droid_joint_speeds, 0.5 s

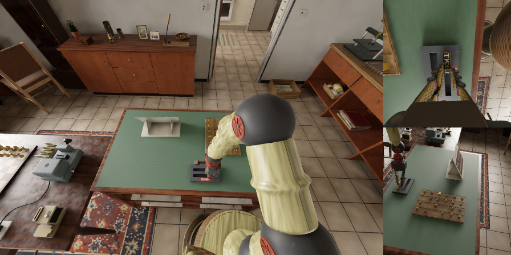R joints -28 13 37 118 -1 12 108, 366 174 48, 0 -1 -100, -98 -20 1, 19. Torso joints 260. Base. Camera 50 212 942, 58 14 -81, 23 -97 0

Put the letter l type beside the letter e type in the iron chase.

[0.00, 0.00, 0.00, 0.00, 0.00, 0.00, 0.00, 0.74, 0.000, 0.000, 0.000, 0.000]
